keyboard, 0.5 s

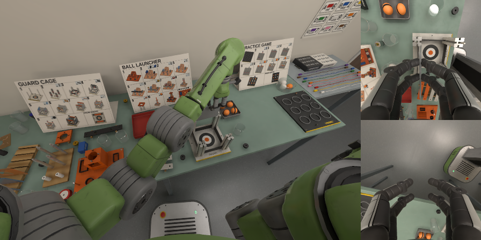R 596 537 162, 0 100 0, -85 0 -53, 29, tips 19 -23 146, 18 23 147, -18 23 147, -18 -23 147. L 154 489 432, 0 100 0, 27 0 -96, 0, tips 18 5 146, 18 -8 146, -18 -7 146, -18 6 145. Base. Camera 727, 0 81 58, 100 0 0

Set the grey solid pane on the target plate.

L> a2 f3 w9 i1 e1
